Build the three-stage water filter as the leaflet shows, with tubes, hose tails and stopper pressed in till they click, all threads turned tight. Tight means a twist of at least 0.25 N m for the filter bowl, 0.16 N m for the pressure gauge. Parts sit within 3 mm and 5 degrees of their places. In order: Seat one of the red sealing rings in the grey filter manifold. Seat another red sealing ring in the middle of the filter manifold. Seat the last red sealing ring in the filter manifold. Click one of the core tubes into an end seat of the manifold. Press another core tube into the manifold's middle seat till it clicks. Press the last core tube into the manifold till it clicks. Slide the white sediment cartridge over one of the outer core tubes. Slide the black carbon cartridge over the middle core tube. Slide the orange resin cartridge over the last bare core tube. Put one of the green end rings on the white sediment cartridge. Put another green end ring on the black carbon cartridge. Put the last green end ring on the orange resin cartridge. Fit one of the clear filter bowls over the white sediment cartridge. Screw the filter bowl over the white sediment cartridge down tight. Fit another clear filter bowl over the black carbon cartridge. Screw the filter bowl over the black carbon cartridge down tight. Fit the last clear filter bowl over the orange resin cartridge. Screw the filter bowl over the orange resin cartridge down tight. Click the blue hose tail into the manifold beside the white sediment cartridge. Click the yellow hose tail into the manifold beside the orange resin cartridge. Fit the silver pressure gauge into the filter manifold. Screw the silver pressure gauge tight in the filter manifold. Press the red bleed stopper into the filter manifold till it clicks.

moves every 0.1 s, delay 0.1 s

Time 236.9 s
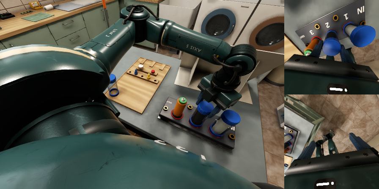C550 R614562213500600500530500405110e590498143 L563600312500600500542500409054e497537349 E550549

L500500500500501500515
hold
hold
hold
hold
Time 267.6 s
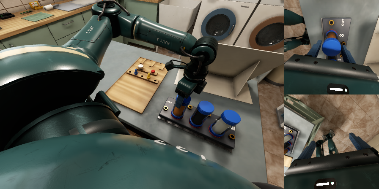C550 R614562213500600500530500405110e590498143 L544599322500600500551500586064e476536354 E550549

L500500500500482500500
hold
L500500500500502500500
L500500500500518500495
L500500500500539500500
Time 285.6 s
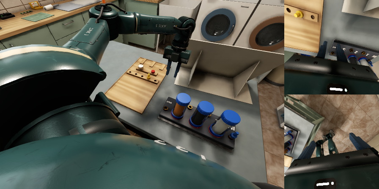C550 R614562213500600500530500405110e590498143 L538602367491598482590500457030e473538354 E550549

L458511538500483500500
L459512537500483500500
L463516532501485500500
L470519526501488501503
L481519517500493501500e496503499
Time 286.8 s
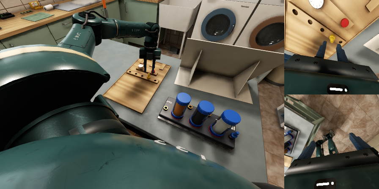C550 R614562213500600500530500405110e590498143 L514614389498598480599500490033e458542353 E550549

hold
L500506499
L500513499
L500516499
L500516499
L500513500
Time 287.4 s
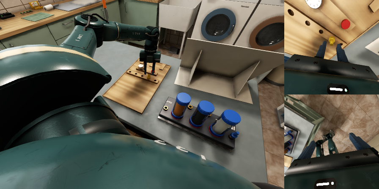C550 R614562213500600500530500405110e590498143 L514619388498598480599500490033e459544353 E550549

L499510500
hold
hold
hold
L500500500500500500467
hold
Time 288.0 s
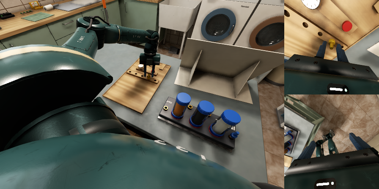C550 R614562213500600500530500405110e590498143 L514623388498598480599500490033e460546353 E550549

hold
hold
hold
hold
hold
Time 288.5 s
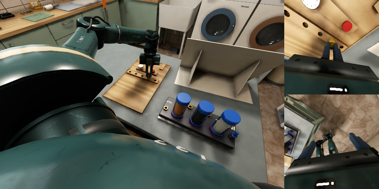C550 R614562213500600500530500405110e590498143 L514623388498598480599500490011e460546353 E550549

hold
L500493500
L501486499500499500500
L503481491500494500500
L506480480500487500500
L511482465500478500500
L515486453500471500500
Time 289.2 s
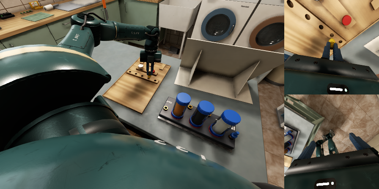C550 R614562213500600500530500405110e590498143 L516615383501598481600500503011e453542352 E550549

L517490447500467500500
L517491446499466500500e483494496
L517492446499466500500
L517492446500466500500
L517492446500466500500
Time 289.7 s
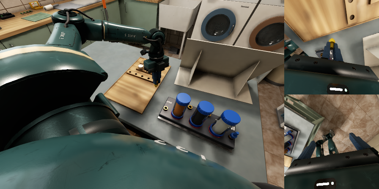C550 R614562213500600500530500405110e590498143 L523610358510598484585500553011e446540350 E550549

L517492447500466499500
L515496452499468499500
L513502459499473500500
L508509474499483500500
L504513488500492500500e509500503
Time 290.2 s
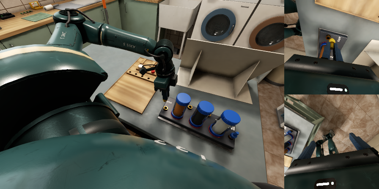C550 R614562213500600500530500405110e590498143 L532608330518598492541500591011e450541351 E550549

L500510497
hold
hold
L500500501
hold
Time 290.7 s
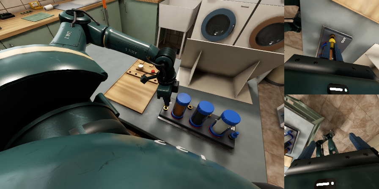C550 R614562213500600500530500405110e590498143 L532611329519598493537500593011e450541352 E550549

hold
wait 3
L500505500
L501509500
L500511500
L500509499
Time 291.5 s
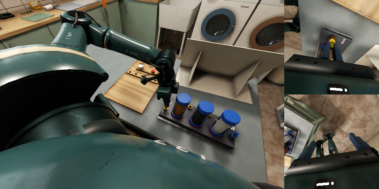C550 R614562213500600500530500405110e590498143 L532614329519598493537500593011e451542352 E550549

L500505500
hold
L500500500
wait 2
L500503500
L500507500
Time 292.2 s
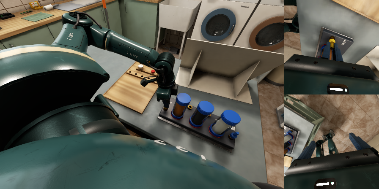C550 R614562213500600500530500405110e590498143 L532616329519598493537500593011e451542352 E550549

L500509500
L500509500
L500513500
L499516500
hold
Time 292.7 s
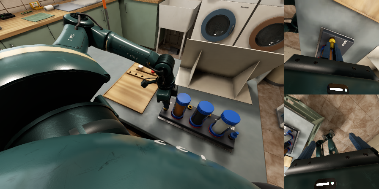C549 R614562213500600500530500405110e590498143 L533618329520598493537499593012e452543352 E550549

hold
hold
L499511500
L499507500
L500503500
L500499500
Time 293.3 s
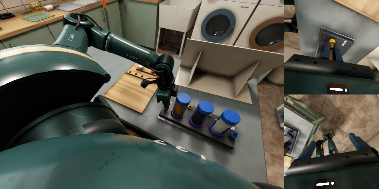C549 R614562213500600500530500405110e590498143 L532617329520598493537499593011e452543352 E550549

L500498500
hold
hold
hold
L500500500
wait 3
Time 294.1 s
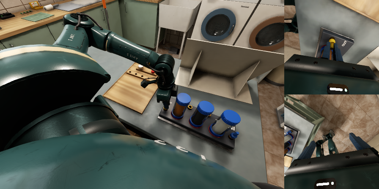C550 R614562213500600500530500405110e590498143 L532617329519598493537500593011e452543352 E550549

L500500500500500500513
hold
hold
hold
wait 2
L500490500
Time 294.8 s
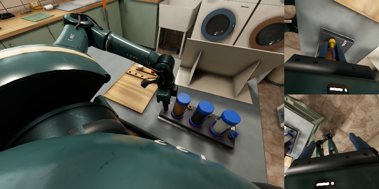C550 R614562213500600500530500405110e590498143 L532617329519598493537500593024e452543352 E550549

L499480501500499500500
L497471509500496500500
L493469518500492500505
L489477532500487501500
L485489543499483501504
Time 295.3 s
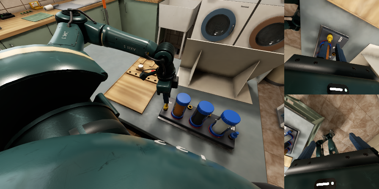C550 R614562213500600500530500405110e590498143 L530605334519598495529499596029e445540350 E550549

L483498548499481500500
L482503548500480500503
L482505548501480500500
L482506549501481500504
L482506549500481500500
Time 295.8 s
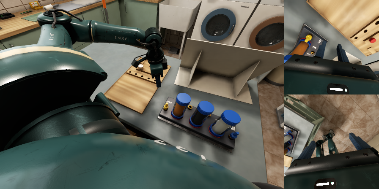C550 R614562213500600500530500405110e590498143 L522605359520598501495500600040e437540347 E550549

L482506549500480500504
L483506548501480500500
L483506548501481500503e503498502
L483505548500481500500
L482505548500480500504
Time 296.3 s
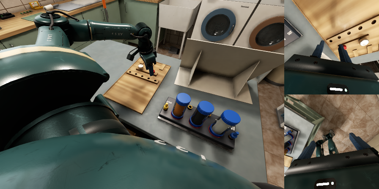C550 R614563213500600500530500405110e590498143 L514608382519598507464500593047e436541347 E550549

L482507547501480501500
L483508547501481501500
L484511544501483500500
L486515538501485500500
L490517525500490500500
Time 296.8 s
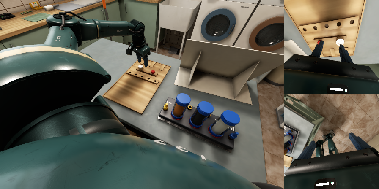C550 R614563213500600500530500405110e590498143 L505613407515598513434500575051e443543349 E550549

L495515512500495500503
L499509504501498500500
L500503501
hold
hold
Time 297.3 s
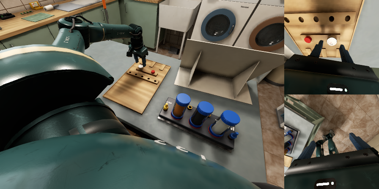C550 R614563213500600500530500405110e590498143 L502619414514598514427500568054e448545351 E550549

hold
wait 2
L501506501e503499501
L501512501e507500503
L501514501
L500514500
